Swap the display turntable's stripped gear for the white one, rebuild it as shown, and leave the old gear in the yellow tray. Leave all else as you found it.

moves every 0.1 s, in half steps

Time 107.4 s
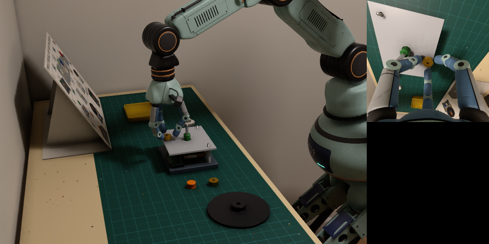C523 R483631548500600500402500520031t500477647i520512646m480511647e557546587

R500500500502618501500
R500500500500618503500
R500500500502616501500
R500500500502618501500
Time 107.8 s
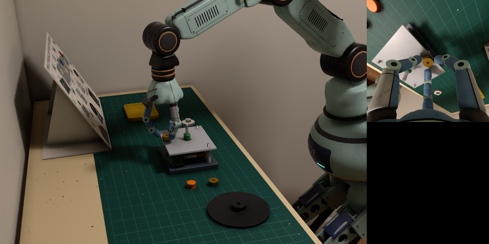C523 R483631548500600500454500589031t500477647i520512646m480511647e557546587

R500502500502620501500
R500500500499618502500
R500502500499618502500t500506500i496497500m505498500
R500508500502616501500
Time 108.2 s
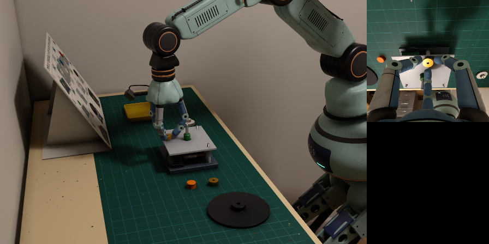C523 R483632548500600500541500591026t500480647i519511647m482511647e557546587

R500514500503608500500t500506500m505497500
R500512500500568500500t500501500i496498500m501498500
R500506500500526500500t500502499i499499500m502498499
Rt500507497i493496497m508495496
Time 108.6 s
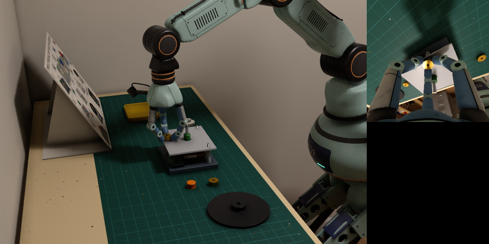C523 R483633548500600500574500567022t500481647i517509647m484510647e556546587

R500502500t500512494i487493493m514492492
Rt500515493i484491490m517491490
Ri484491491
R500500500500474500500t500513494m516491491
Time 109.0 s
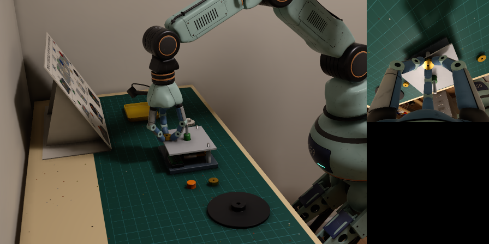C523 R483634548500600500572500569019t500483646i515509646m485509646e556546587

R500500500500426500500i485492492
R500500500500394500500
R502500501498382499500i486490492m518495491
R502500501497380500500
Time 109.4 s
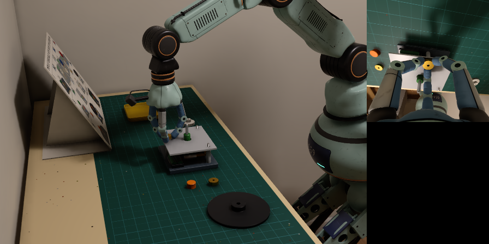C523 R483634548500600500503500600019t500484646i515510646m485508646e556547587

R500500503497380500500
R499500502500384500500
R499500502500382500500
R500500500498380499500
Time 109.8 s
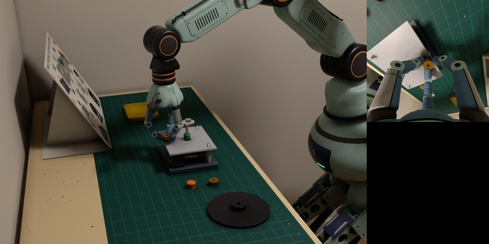C523 R483634548500600500424500565019t500483646i516509646m485509646e557546587

R499500502498382499500
R497500500498382499500
R498500499500384500500
R498500499500384500500
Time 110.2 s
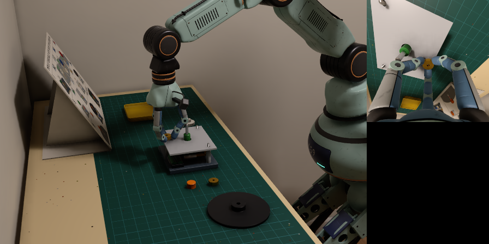C523 R483634548500600500402500483019t500483646i516509646m485509646e557546587

R498500499498382499500
R498500499498380499500m518494491
R498500499498380499500
R500500497500380500500
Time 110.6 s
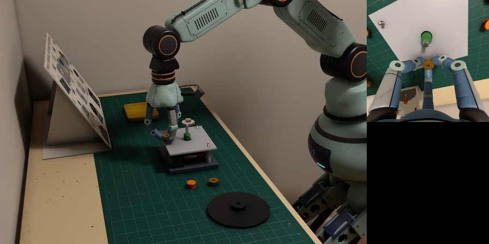C523 R483634549500600500452500412019t500483646i516509646m486510646e557546587

R500500497500380500500
R501500498498380499500
R501500498498382499500
R501500498500384500500
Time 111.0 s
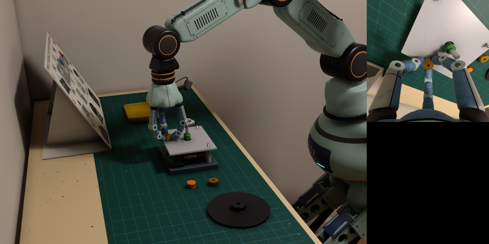C523 R483634548500600500529500404019t500484646i516508646m486510646e557546587

R501500498500384500500
R503502500498380499500i486488490m516494491
R503500500498382499500i484490490
R503500500500384500500t500506497i492495496m509496496
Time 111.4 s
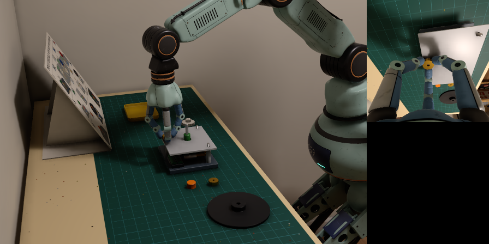C523 R483633548500600500596500471019t500483646i516508646m486510646e556546587

R503500500500380500500t500501500i500500501m501500500
R502500501500406500500t500498500i502501500m498501500
R500500500500454500500t500496500i503502500m497503500
R500500500i503502500m497502500
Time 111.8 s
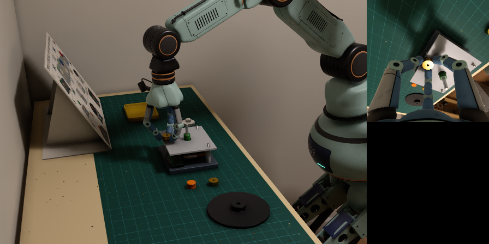C523 R483633548500600500597500525025t500480647i518510646m483511646e557546587

hold
Rt500498500i501501500
R500496500500526500500m499500500
R500488500500574500500m499500500
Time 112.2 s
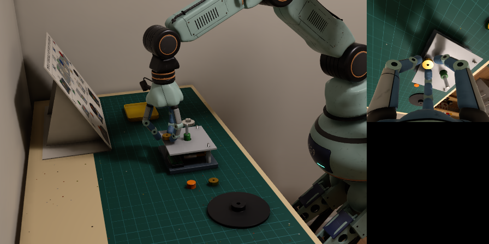C523 R483633548500600500600500509029t500477647i520511647m481512647e557546587

R500486500500608500500
R500492500502616501500m499500500
R500498500502618501500
R500500500502620501500
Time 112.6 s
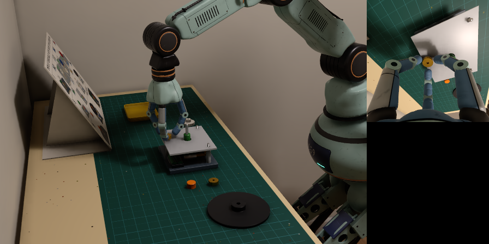C523 R483631548500600500571500429030t500477647i520511647m480512647e557546587

R500500500500618500500
R500500500500618500500
R501500498502618501500
R500500500502616501500
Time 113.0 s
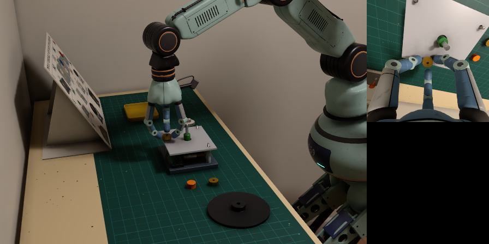C523 R483631548500600500489500401030t500477647i520511646m480512647e557546587

R500500500500618500500
R500500500500616500500
R500500500502618501500
R500500500502618501500
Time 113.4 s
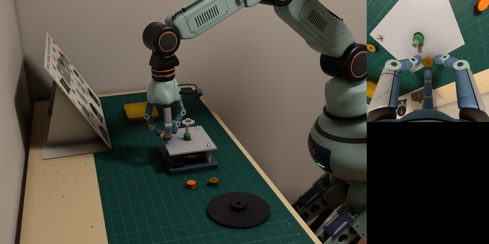C523 R483631548500600500416500446030t500477647i520511646m480512647e557546587

R500500500502618501500
R500500500500618500500
R500500500499616502500
R499500502502616501500
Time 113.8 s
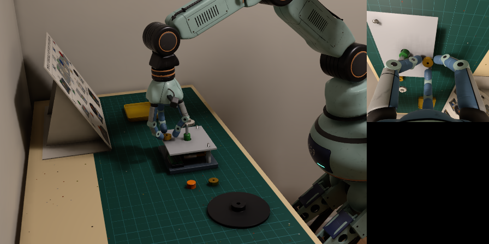C523 R483631548500600500405500531030t500477647i520511646m480512647e557546587

R500500500502616501500
R500502500502620501500
R500500500502620501500
R500500500500618500500
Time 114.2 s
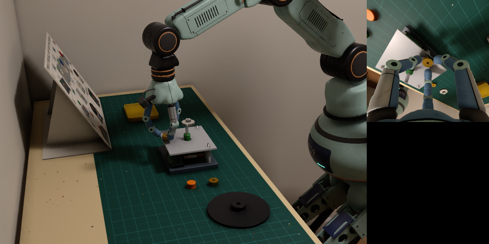C523 R483631548500600500465500594030t500477647i520511646m480512647e557546587

R500500500499616502500
R500500500502616501500
R500504500502618501500t500505500i496498500m504497500
R500514500502620501500
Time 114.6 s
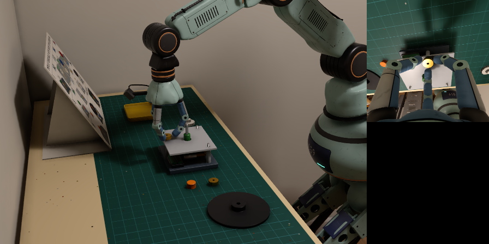C523 R483632548500600500551500586025t500480647i518510647m483511646e557546587

R500514500502590501500t500505500i496498500m504497500
R501508498500542500500t500501500i496498500m499499500
Rt500502499i499500499m501499499
Rt500506497i493496496m507496496
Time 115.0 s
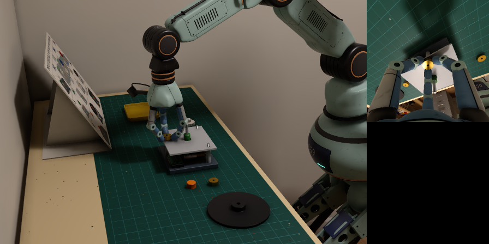C523 R483634548500600500574500567021t500482646i516509646m484509646e557546587

Rt500510496i488493494m513493494
Rt500510496i488493494
R500500500500492500500m511494495
R500500500500452500500
R500500500500406500500i488493494m512494494
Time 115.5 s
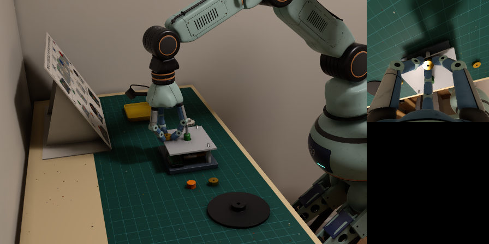C523 R483633548500600500555500583019t500483646i515510646m484507646e556546587

R500500500500384500500t500510495i487492493
R502502501498382499500t500511495i487489492m517497492
R502500501497380500500t500512494i485489491m518494491
R500500500498382499500m517494491
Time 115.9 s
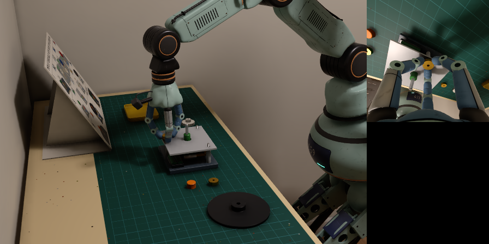C523 R483633548500600500470500595019t500483646i516509646m485508646e557546587

R499500502500384500500
R499500502500382500500
R500500500498380499500
R498500499498380499500
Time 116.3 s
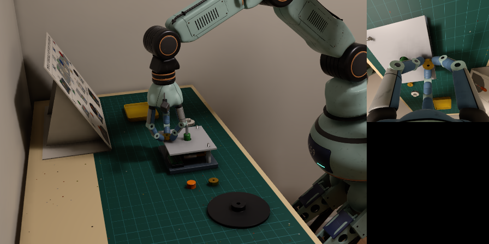C523 R483634548500600500407500536019t500483646i516509646m485509646e557546587

R498500499498382499500
R498500499498382499500
R498500499498380499500m517495492
R498500499500382500500
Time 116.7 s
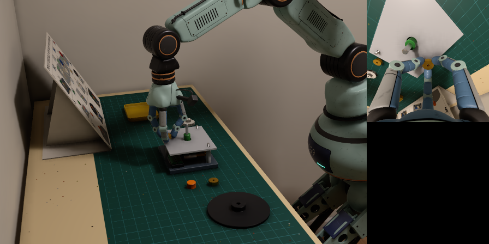C523 R483633548500600500408500460019t500483646i516509646m485509646e557546587

R498500499500382500500
R498500499498382499500
R500500497498382499500
R501500498500384500500
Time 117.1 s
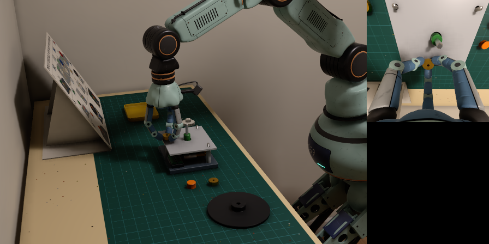C523 R483633548500600500484500401019t500483646i516508646m486509646e557546587

R501500498500380500500
R501500498498382499500
R501500498498380499500
R501500498500382500500
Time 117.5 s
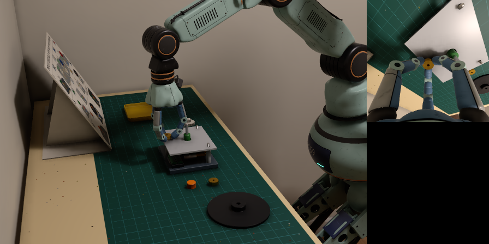C523 R483633548500600500566500425019t500483646i516509646m486509646e556546587

R503500500500384500500
R502500501500380500500t500509496i487493494m512496495
R500500500498382499500t500503498i496498498m504498498
R502500501498390499500t500499500i501501500m499500500
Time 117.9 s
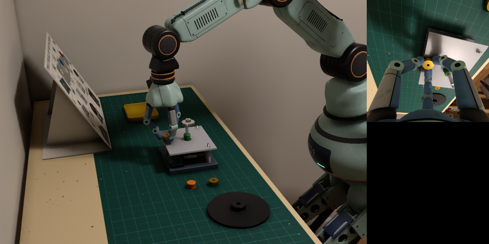C523 R483633548500600500600500504020t500482646i516509647m485509646e556546587

R502500501500430500500t500497500i503501500m498502500
R500500500500476500500t500496500i504502500m497503500
hold
Rt500498500
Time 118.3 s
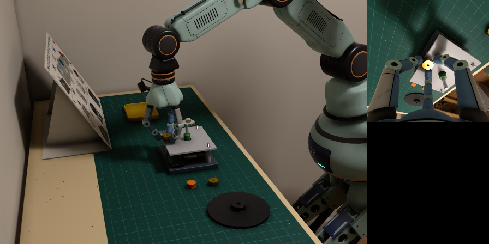C523 R483633548500600500597500525028t500478646i520511646m482511646e556546587

R500500500500510500500t500498500m498501500
R500492500502550501500
R500484500502594501500
R500488500502614501500m499500500
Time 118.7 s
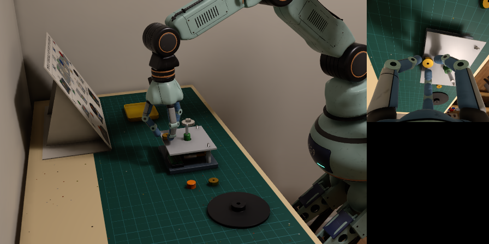C523 R483631548500600500598500478031t500477646i520511647m480512646e557546587

R500496500500616500500
R500500500500620500500
R500500500502616501500
R500500500502618501500
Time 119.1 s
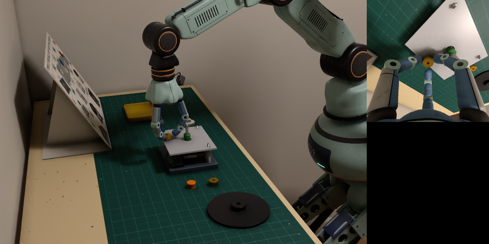C523 R483631548500600500543500410030t500476646i520510646m480512646e557546587

R501500498502616501500
R501500498502616501500
R500500500500620500500
R500500500500620500500
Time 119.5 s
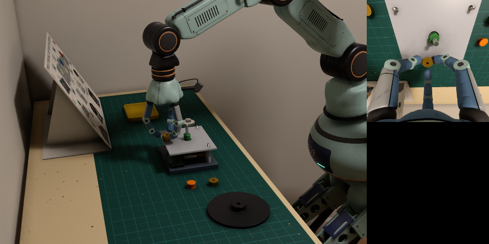C523 R483631548500600500458500409031t500476646i520511646m480512646e557546587

R499500502502620501500
R500500500502618501500
R500500500502618501500
R500500500500616500500
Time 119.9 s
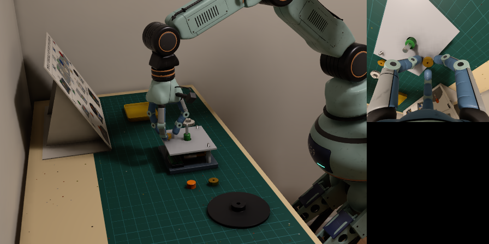C523 R483631548500600501403500477031t500476646i520511646m480512646e557546587

R500500500499616502500
R500500500502616501500
R500500500502620501500
R500500500502620501500
